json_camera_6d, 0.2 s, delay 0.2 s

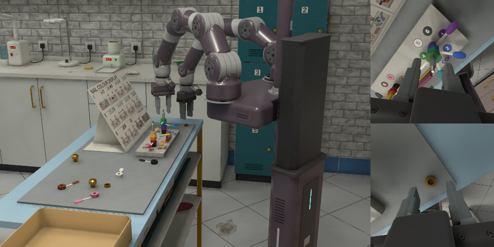R 6 -40 2186, 0 95 31, 61 -25 75, 44. L -97 -58 1995, 1 95 32, 95 -10 29, 36. Base. Camera 698, -1 -95 -31
{"right": {"position": [0.006, -0.040, 2.186], "rotation": [-0.794, -0.189, 0.578, 0.608, -0.250, 0.753], "gripper": 0.044}, "left": {"position": [-0.097, -0.058, 1.995], "rotation": [-0.310, -0.301, 0.902, 0.951, -0.103, 0.293], "gripper": 0.036}, "base": [0.000, 0.000, 0.000]}

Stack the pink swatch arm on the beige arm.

{"right": {"position": [0.006, -0.040, 2.186], "rotation": [-0.794, -0.190, 0.578, 0.608, -0.251, 0.753], "gripper": 0.044}, "left": {"position": [-0.100, -0.060, 1.903], "rotation": [-0.484, -0.272, 0.831, 0.875, -0.155, 0.459], "gripper": 0.039}, "base": [0.000, 0.000, 0.000]}
